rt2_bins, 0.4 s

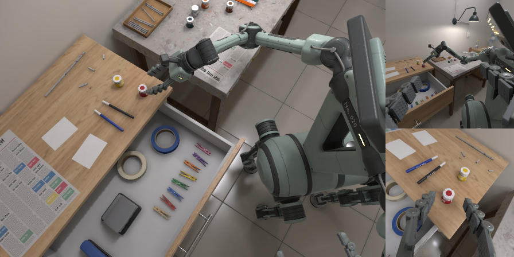R 652 -320 233, 73 -14 -67, -18 -98 0, 62. L 378 252 447, 8 -99 -7, -96 -10 25, 116. Camera 612 197 1065, -7 -36 -93, -98 19 0

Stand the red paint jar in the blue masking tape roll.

0 152 124 107 128 128 128 119 128 128 128 128 128 128 0
